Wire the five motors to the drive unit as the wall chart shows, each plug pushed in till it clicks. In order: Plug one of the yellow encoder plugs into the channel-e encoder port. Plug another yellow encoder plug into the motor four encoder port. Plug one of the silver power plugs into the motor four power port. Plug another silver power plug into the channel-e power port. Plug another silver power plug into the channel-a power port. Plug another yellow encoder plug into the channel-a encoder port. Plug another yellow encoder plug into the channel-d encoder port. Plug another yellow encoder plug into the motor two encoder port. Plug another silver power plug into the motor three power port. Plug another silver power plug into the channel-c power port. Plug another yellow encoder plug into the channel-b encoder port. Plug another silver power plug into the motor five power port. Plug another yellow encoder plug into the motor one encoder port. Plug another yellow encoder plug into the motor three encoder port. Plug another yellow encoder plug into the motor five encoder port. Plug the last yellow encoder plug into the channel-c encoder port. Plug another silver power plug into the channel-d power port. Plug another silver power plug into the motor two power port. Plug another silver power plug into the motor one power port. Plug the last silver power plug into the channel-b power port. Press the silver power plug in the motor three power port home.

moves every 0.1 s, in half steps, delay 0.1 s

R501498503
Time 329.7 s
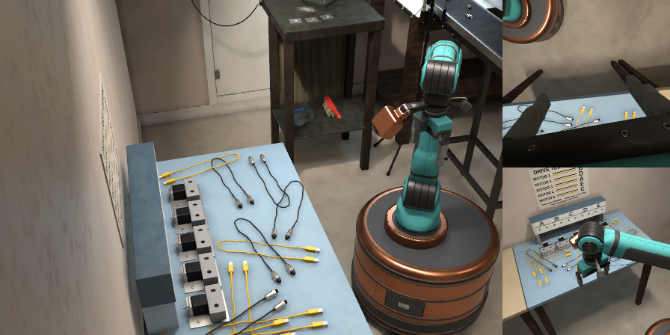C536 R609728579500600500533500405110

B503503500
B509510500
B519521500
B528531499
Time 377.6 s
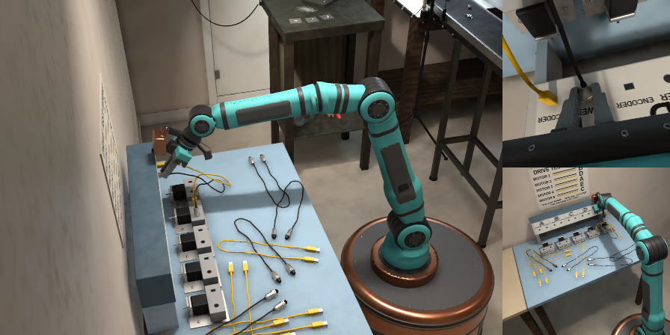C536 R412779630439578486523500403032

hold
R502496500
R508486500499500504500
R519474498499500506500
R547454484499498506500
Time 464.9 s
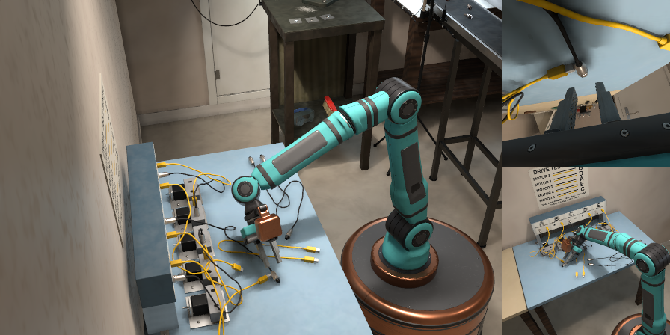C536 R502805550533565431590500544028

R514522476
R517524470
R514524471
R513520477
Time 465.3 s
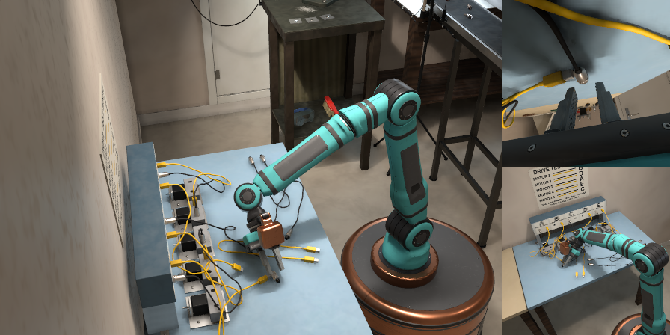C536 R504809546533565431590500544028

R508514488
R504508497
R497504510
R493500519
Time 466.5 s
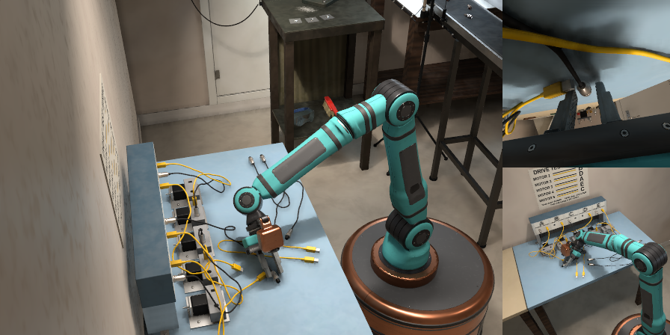C536 R503813548533565432590500544028

R502498501500500500472
hold
hold
hold
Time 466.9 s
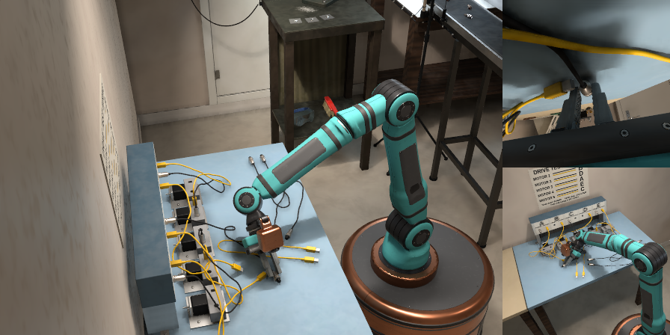C536 R503813548533565432590500544017

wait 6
R502484501498500504500
R502464505497500507500
R501432516498500517500
R500404533500500527500
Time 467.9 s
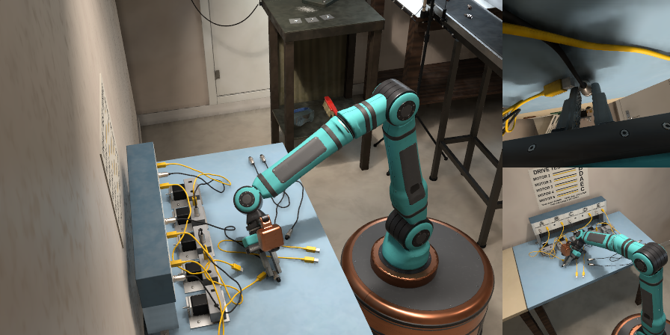C536 R503812548532565431590501544017

R495386556508500539500
R493380579515500547500
R482388600523500554500
R470402617530500557500
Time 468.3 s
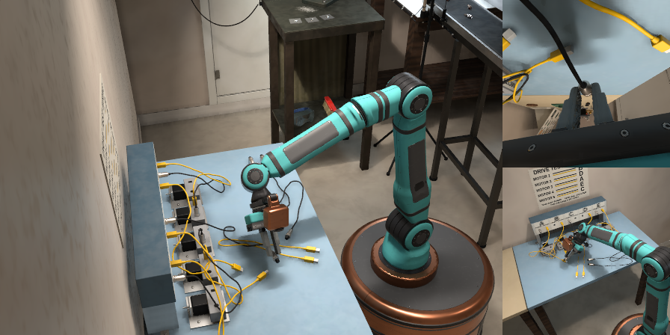C536 R502793557517573434588519544017

R451424630538502558500
R435442638544502558500
R419462642552502555500
R408476643555502552500
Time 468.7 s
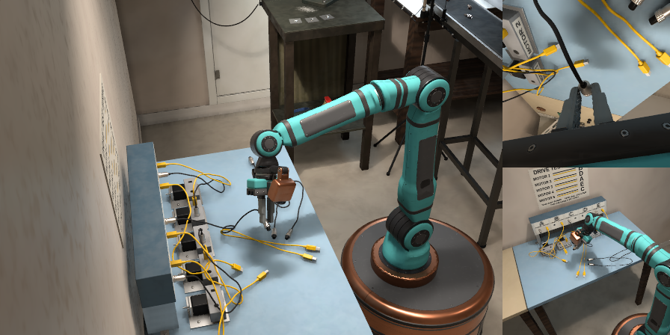C536 R495782575495585448580535549017

R402486644559500549500
R400492642560498546500
R395494639562496544500
R390496638565496541500
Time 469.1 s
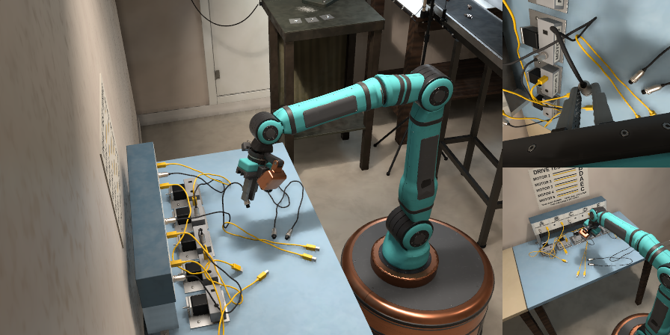C536 R480779598470592475569539561017

R385496633564494537500
R377496629563494532500
R369496620559494529500
R362500609557494524500
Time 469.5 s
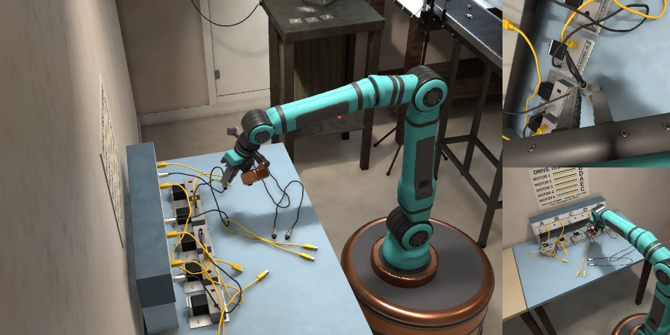C536 R459778622450586508558527576017

R366526595549494516500
R379554578543494506500
R410582556532494498500
R445592536522496493500
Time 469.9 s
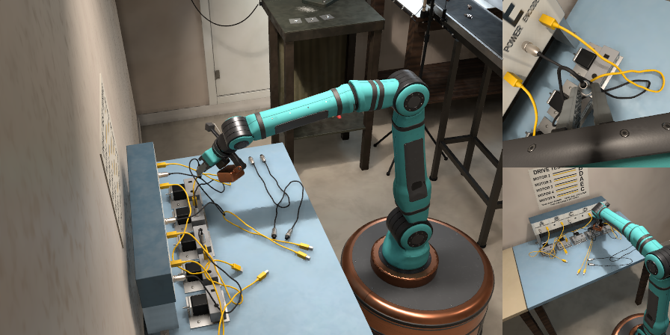C536 R440781636443578526554512583017

R476580518512498492500
R493558507507500493500
R499532503
R500514500501500497500
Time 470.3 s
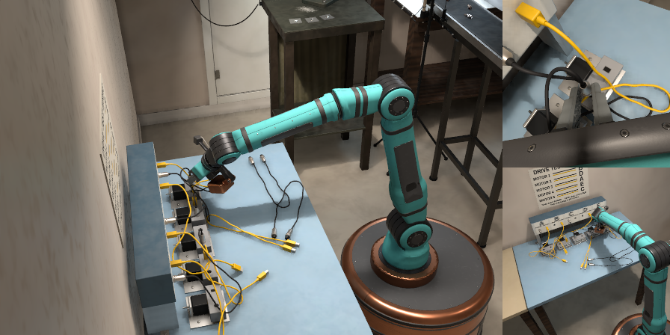C536 R433794641445577533553502585017

R502504499
hold
hold
hold
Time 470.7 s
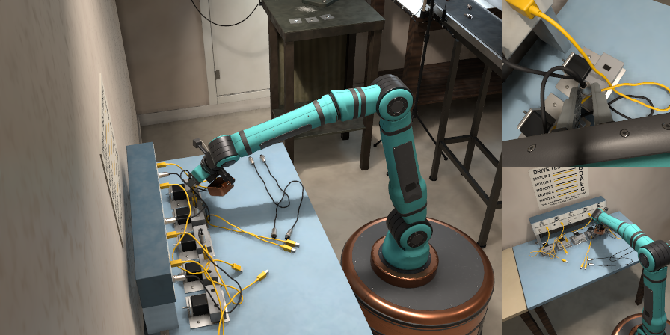C536 R433796641446577533553501585017

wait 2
R503502501502500503500
R503506501504500507500
R503510501505500508500
R502510499
R502512499
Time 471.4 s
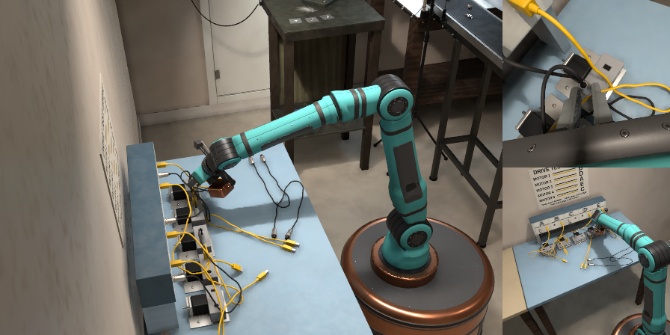C536 R433797641444575534553501585017

R502512499
R503514501
R503512501
R503512501
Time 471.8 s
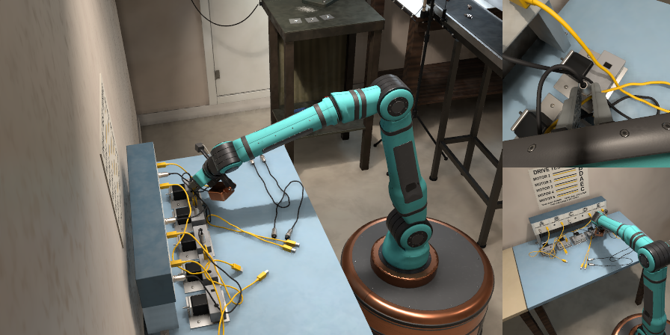C536 R433800640443574535553501585017

R500516500
R500518500
R500520500
R500522500
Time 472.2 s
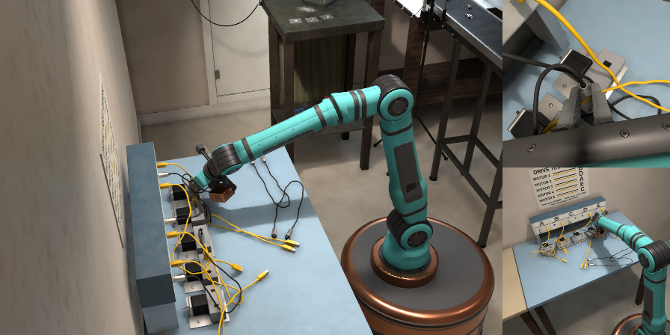C536 R433801641442574535553501585017

R500526500
R500528500
R500526500
R500498500500500500500
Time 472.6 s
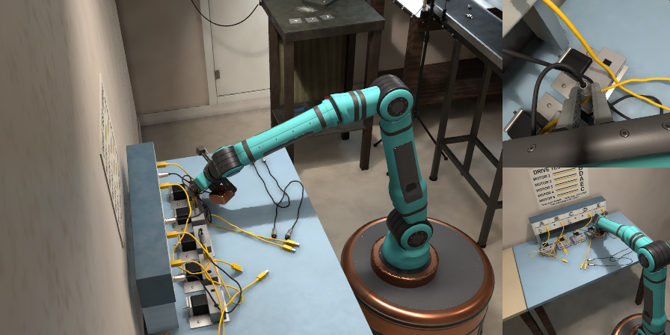C536 R433802640442573536553501585017

R500498500498500497500
R500498500498500497500
hold
hold
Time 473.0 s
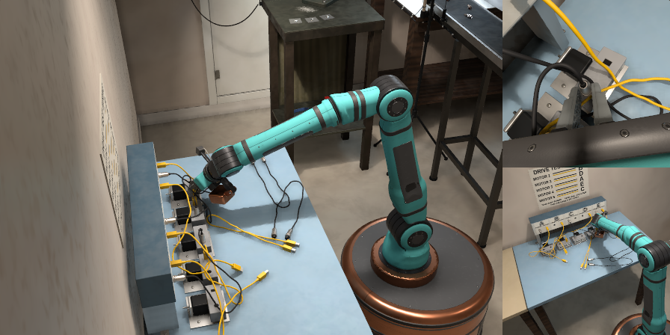C536 R433802640442573536553500585017

hold
R503496501500500500500
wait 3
R502496499500500500515
hold
hold
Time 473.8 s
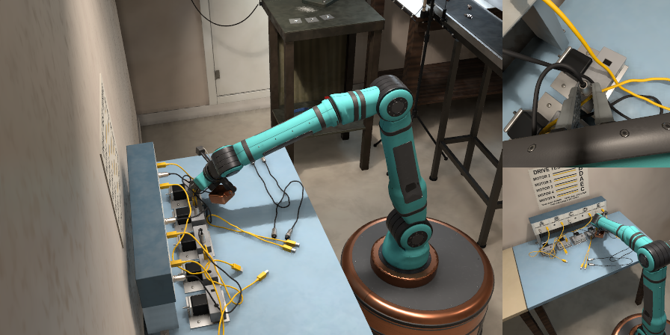C536 R433802640442573536553500585029

R503498501
hold
R504490500498500501500
R508478495
R518450484492502505500
R530420469485506510500
